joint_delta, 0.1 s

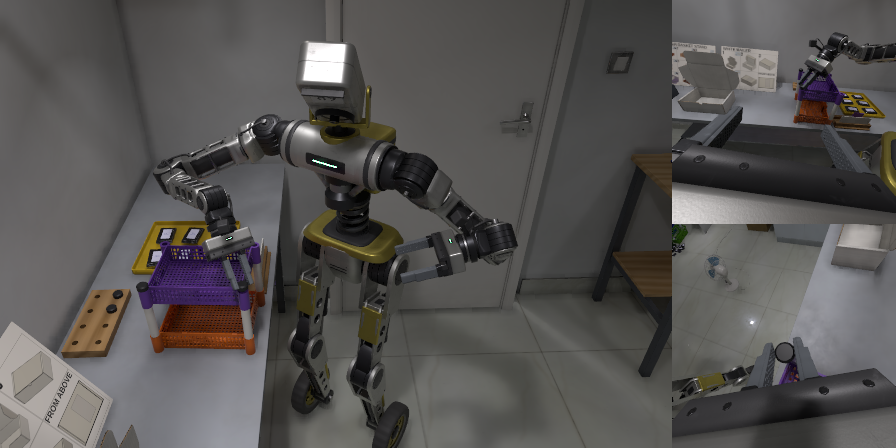R joints 63 45 -66 123 -109 64 8, 416 -37 235, 28 58 -76, 90 -43 1, 26. L joints -30 36 64 132 -55 83 -53, 274 310 345, 56 -79 -27, -83 -54 -14, 110. Torso joints 473. Base. Camera 1125 687 1070, -70 -45 -56, -54 84 -1

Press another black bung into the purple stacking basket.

R499499498500497501501474 B500500500
